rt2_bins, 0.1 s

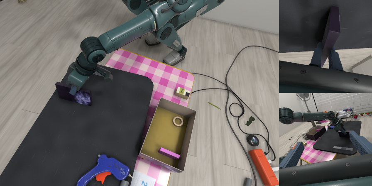R 440 -62 583, 29 96 -7, 96 -29 -3, 110. L 691 296 365, 49 -11 -87, 67 68 29, 16. Camera 669 667 875, -32 -40 -86, -85 52 8

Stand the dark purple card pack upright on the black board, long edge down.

0 128 128 128 128 128 128 0 128 128 128 127 129 128 193
